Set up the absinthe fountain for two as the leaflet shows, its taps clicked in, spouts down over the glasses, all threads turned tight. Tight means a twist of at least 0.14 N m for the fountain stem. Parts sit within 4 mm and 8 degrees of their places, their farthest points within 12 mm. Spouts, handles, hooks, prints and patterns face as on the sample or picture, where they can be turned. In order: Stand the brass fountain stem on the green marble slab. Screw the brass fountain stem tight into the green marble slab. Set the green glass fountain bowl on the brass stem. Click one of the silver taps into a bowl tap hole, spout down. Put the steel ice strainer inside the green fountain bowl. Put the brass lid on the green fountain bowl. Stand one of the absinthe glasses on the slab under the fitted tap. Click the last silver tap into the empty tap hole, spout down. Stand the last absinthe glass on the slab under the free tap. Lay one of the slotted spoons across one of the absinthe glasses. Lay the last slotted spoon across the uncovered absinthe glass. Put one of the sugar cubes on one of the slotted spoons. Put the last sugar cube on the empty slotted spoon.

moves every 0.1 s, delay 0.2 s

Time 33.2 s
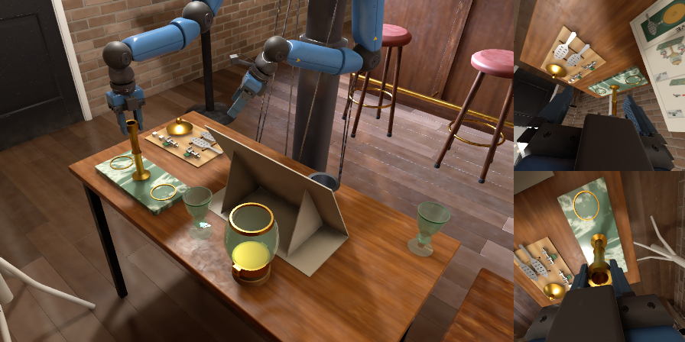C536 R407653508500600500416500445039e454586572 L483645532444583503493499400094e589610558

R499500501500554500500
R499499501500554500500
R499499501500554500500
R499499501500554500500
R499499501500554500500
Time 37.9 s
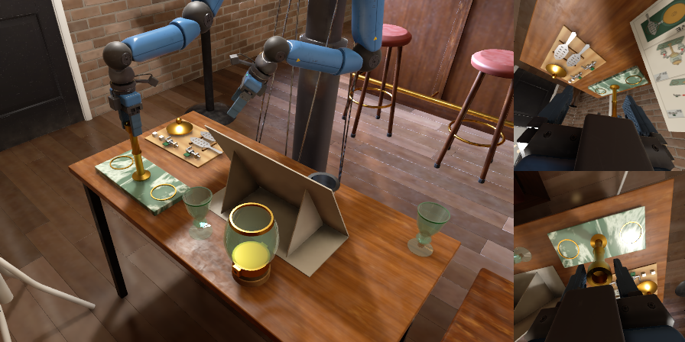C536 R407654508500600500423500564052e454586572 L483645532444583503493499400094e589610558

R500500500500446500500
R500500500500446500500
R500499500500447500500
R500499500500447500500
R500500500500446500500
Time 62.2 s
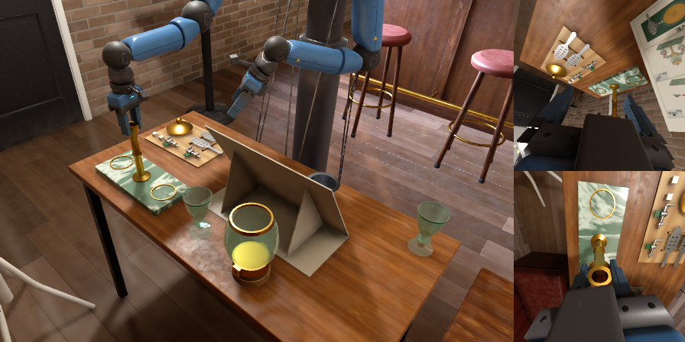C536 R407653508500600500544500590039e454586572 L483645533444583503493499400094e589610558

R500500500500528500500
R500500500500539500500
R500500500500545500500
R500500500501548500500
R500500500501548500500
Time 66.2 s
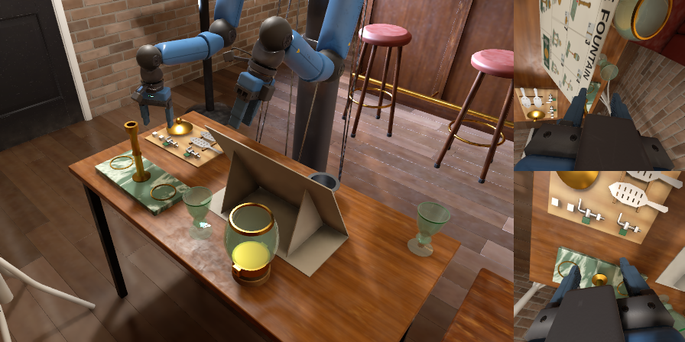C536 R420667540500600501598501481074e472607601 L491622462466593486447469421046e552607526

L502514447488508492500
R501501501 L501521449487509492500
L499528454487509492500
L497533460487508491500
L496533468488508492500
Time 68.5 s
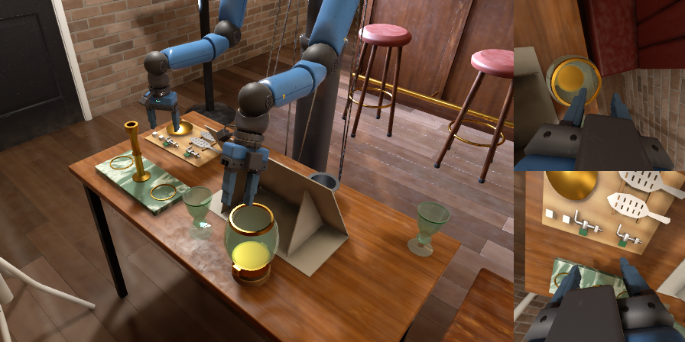C536 R423673545500600500598500481074e475609605 L491646415484587454417463459046e544597509

L494523490
L496519491
L498513493
L499508496
L499503498
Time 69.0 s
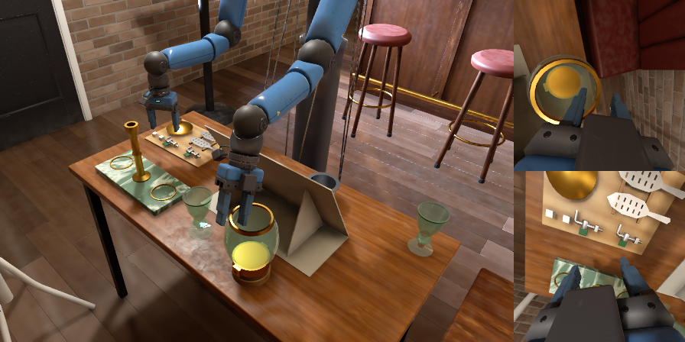C536 R423673545500600500598500481074e475609605 L487657410483587454417462459046e540592504

hold
hold
L500499500500500500460
L501500500500500500460
L501500500500500500460
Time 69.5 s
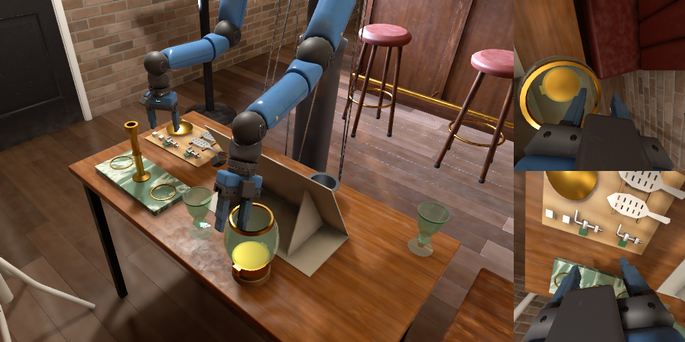C536 R423673545500600500598500481074e475609605 L487659409483587454417462459046e539591502

L500500500500500500460
L500499500500500500472
hold
hold
hold
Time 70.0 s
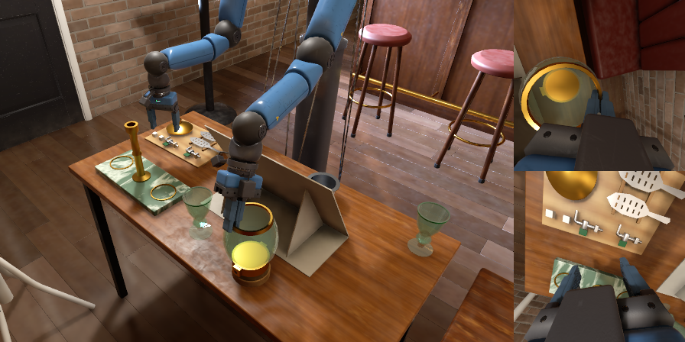C536 R423673545500600500598500481074e475609605 L487659409483587454417462459006e539591502

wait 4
L499499499
hold
hold
R502500503 L499494500
R506500507 L499487500
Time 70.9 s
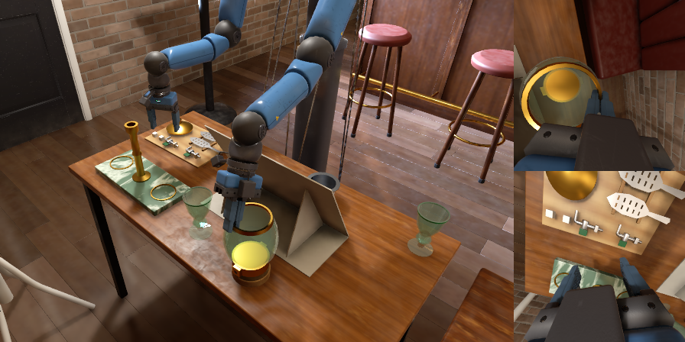C536 R423673545500600500598500481074e475609605 L487659409483587454417463459006e539590501

R511499514 L500476500
R517499520 L499465503500501499500
R522500526499501500500 L493461511500506499500
R525500530 L486462519499512499500
R523500527 L479465527499515500500
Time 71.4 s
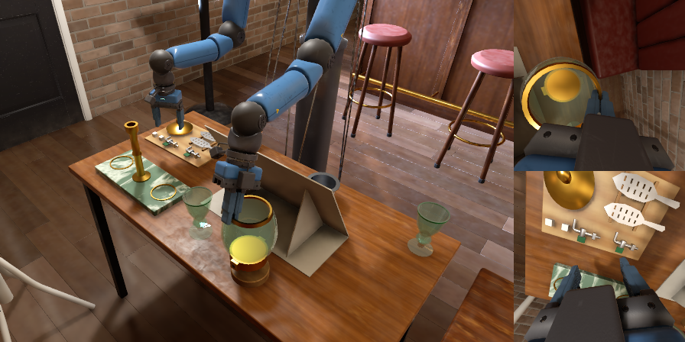C536 R427673550500600501598500481074e480611611 L486651409482587454417462460006e540592503

R519500522 L474467533500516500500
R513500515 L470469537500517499500
R508500509 L469471538500518499500
R504500504 L469473538500518500500
R501500502 L469475539500517500500
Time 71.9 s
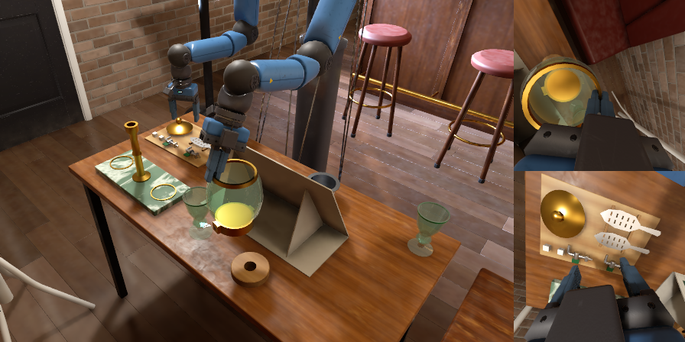C536 R438673563500600500598500480074e491612624 L475632424471587460409462483006e539596510

L468476540499517499500
L468476541499517499500
L468477541500517500500
L469478541500517500500
L469479541500516500500
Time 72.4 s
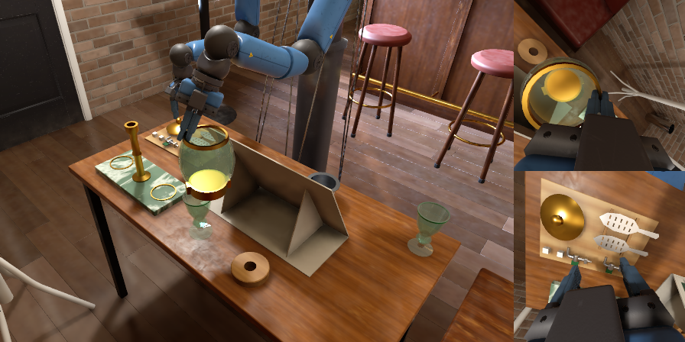C536 R439673564500600500598500480074e492612625 L457619445460587472408462514006e534596515

L468480541499516499500
L468481542499516499500
L469482542500516500500
L469483543500516500500
L469483542499515500500
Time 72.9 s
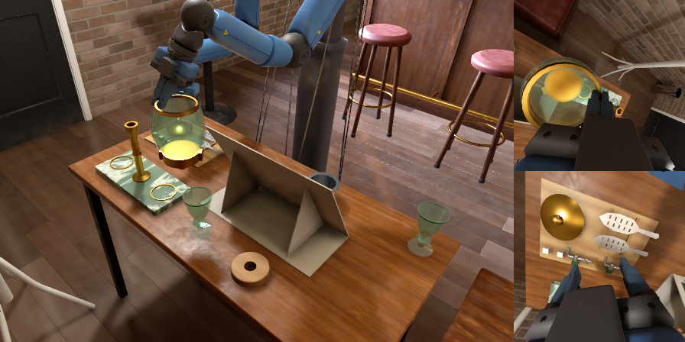C536 R439673564500600500598500480074e492612625 L439609468453587485417462541006e525592518

L469484542499515500500
L469485542499516500500
L469486543499515499500
L469488543499515499500
L469490543500515500500
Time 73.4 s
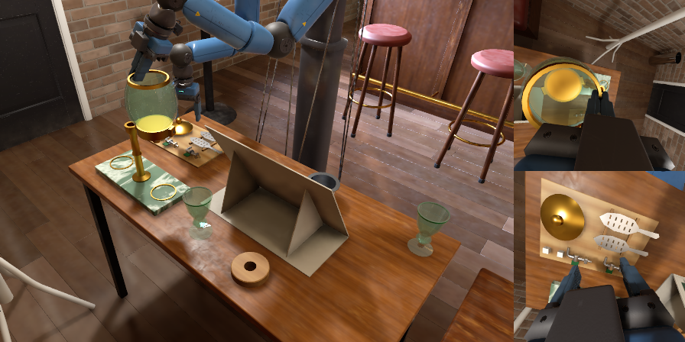C536 R439673564500600500598500480074e492612625 L421602491450587500433461564006e514586523

L470491542500514500500
L474495538499513500500
L479499531499511500500
L487503520499507500500
R501499500 L494505509499504500500
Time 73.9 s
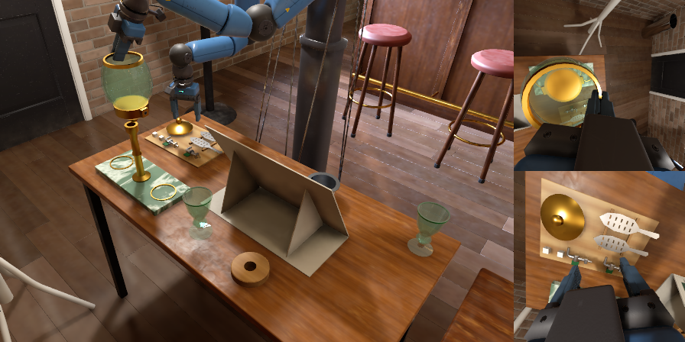C536 R439673564500600500598500480074e492612625 L404598514452587514453461580006e503577529

L500503502
hold
hold
L501498500498500499500
hold
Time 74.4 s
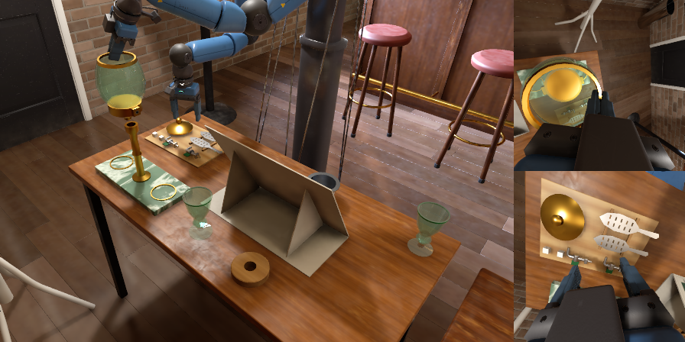C536 R439673564500600500598500480074e492612625 L400600520453587518460461583006e500574531

L501498501499500500500
L501498500
hold
hold
hold
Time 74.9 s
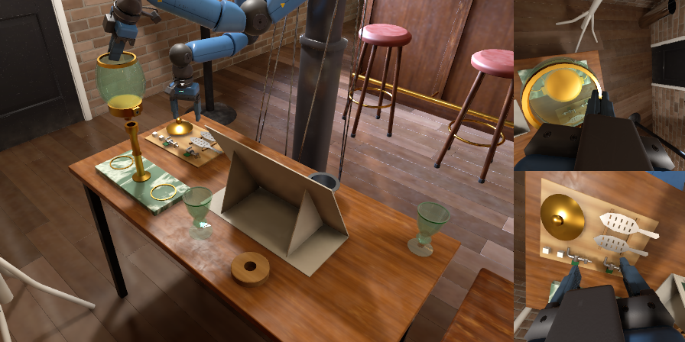C536 R439673564500600500598500480074e492612625 L399601520454587517460462583006e500574531

L502497501
L503496501
hold
hold
R502500500 L501498500
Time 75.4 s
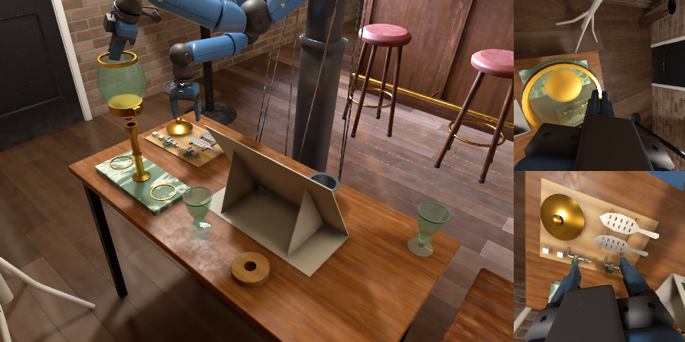C536 R439673564500600500598500480074e492612625 L400600520454587517460462583006e500574531

hold
L502499501499501500500
R500499501 L503503501
L503508501498502500500
L503513501
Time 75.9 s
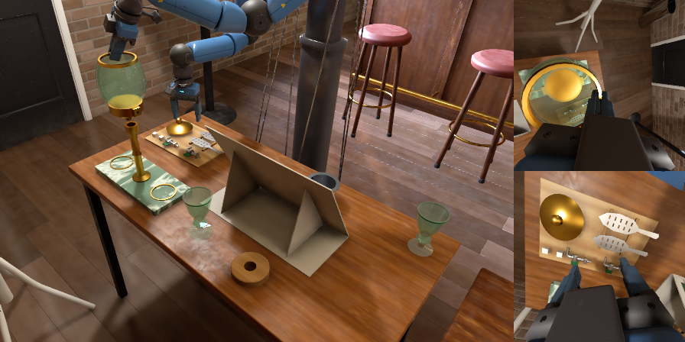C536 R439673564500600500598500480074e492612625 L400601520454587518460462584006e500574531

L503514502499502500500
L503512501
L502514500
L501516499
L501517498
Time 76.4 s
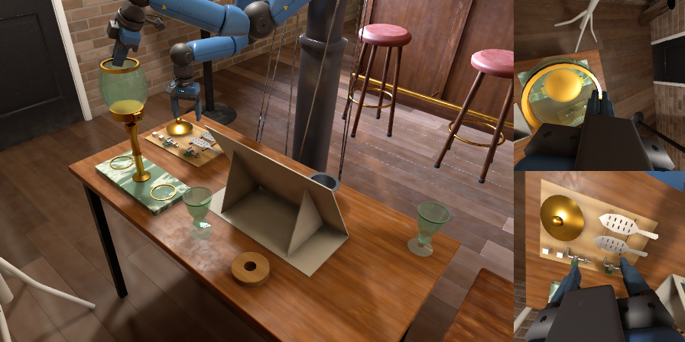C536 R440673565500600500598500480074e492612625 L401605521453586518464463585006e502577531

R498501498
hold
hold
hold
L501514497
L501511497
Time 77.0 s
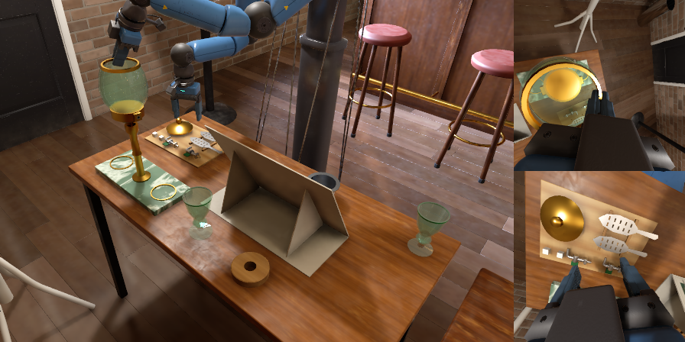C536 R440673565500600500598500480074e492612625 L401605521453586517464463585005e502577532

L501506497
L501501498
L500498498
L499497498
L500499499
L501503500
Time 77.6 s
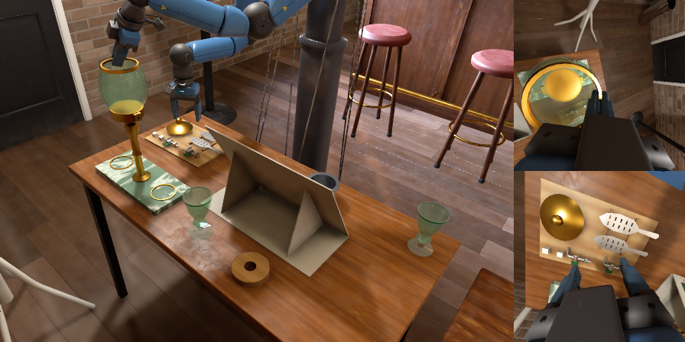C536 R439673564500600500598500480074e492613625 L401605520454587518463462585006e502577531

L501507500
L501511500
L500514499
L500517499
L500517498
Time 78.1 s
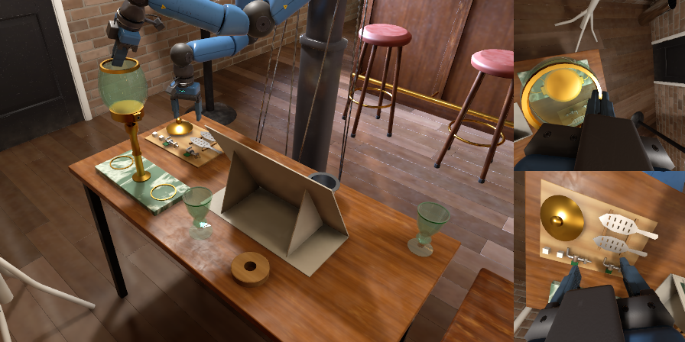C536 R440673565500600500598500480074e492612625 L401605521454587518463463585005e502576531

hold
hold
L500514497
L500510497
L500504497
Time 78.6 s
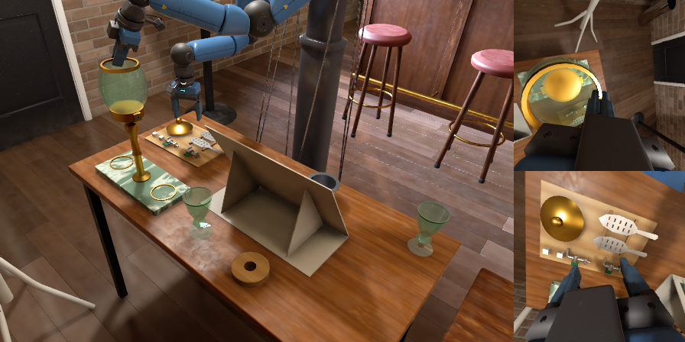C536 R440673565500600500598500480074e492612625 L401605521453587517463463585005e502576531

L500499498
L502497500
L504497502
L504499502
L503502502
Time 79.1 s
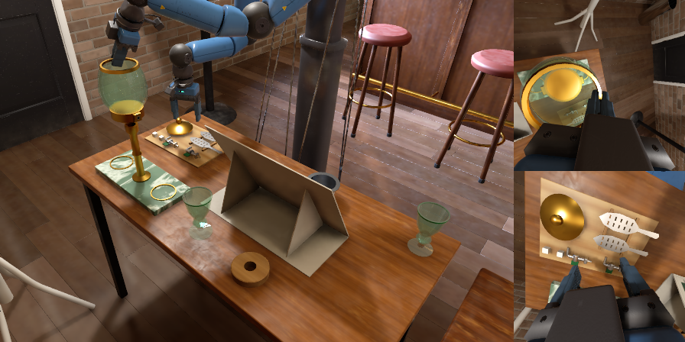C536 R439673564500600500598500480074e492613625 L401605520454587518463462585005e502576531

L502507501
L501511500
L500514499
L500516499
L500517498
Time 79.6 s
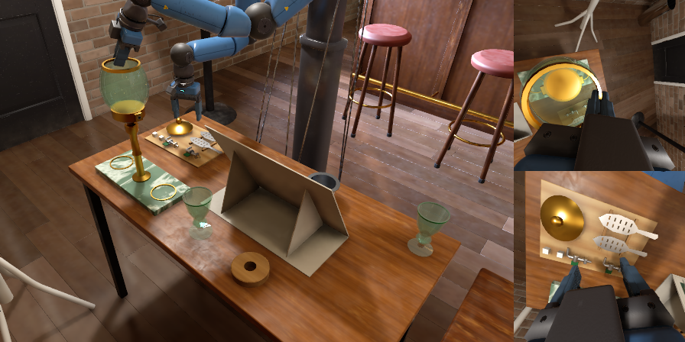C536 R440673565500600500598500480074e492612625 L402605521453587517463463585005e503577532

hold
hold
L500513497
L500510497
L499504497
L500499497
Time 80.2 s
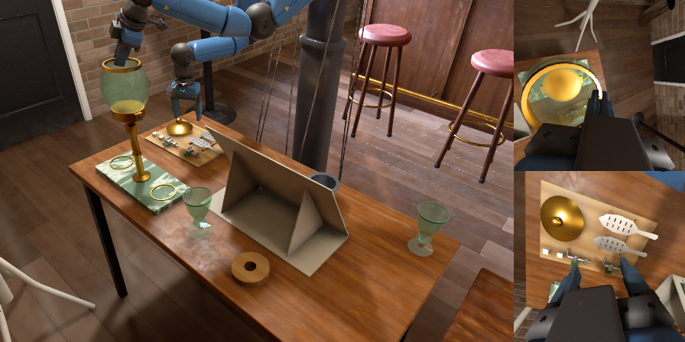C536 R440673565500600500598500480074e492612625 L402605522453586517464463586005e503578532

L500497497
L500496497
L500496498
L501501500
L501506500498500501500
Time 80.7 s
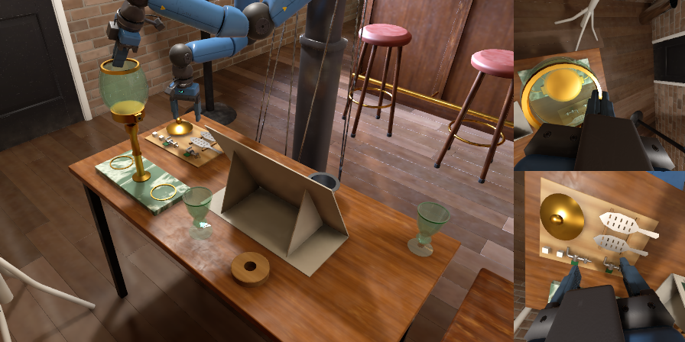C536 R439673564500600500598500480074e492613625 L401605520455587519463462585005e502577531

L501508500
L500507499
L500504499
L500501500
hold
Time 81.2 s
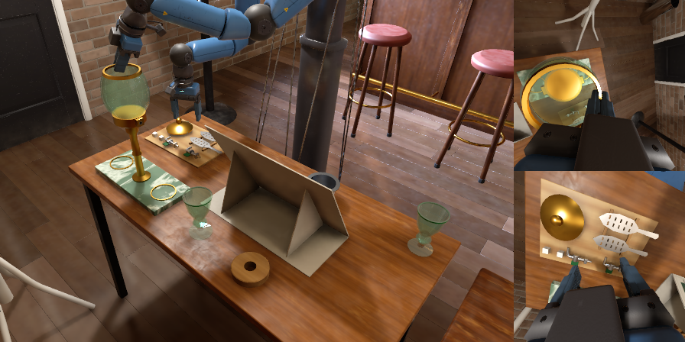C536 R439673564500600500598500480074e492612625 L402609520454587518463463585005e503578531

hold
hold
L500500499
hold
L500502499500500501540
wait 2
